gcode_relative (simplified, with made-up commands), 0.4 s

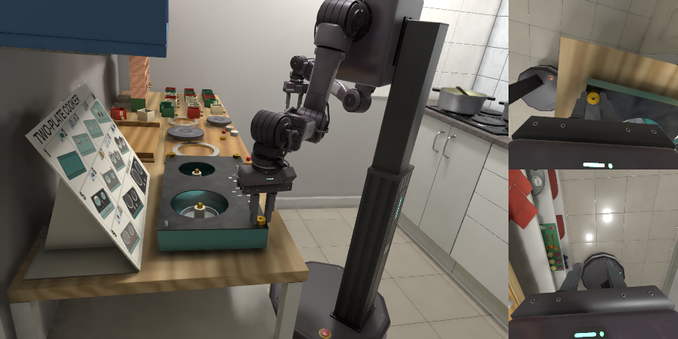R 466 -279 99, 0 0 -100, -62 -78 0, 46. L -10 631 80, 0 0 -100, 55 84 0, 23. Base. Camera -390 1220 496, 52 -75 -40, -79 -60 10

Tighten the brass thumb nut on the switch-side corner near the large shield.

T2 G91 G1 X-0.4 Y0.0 Z0.0 A0.3 B0.1 C-36.3 S32.9
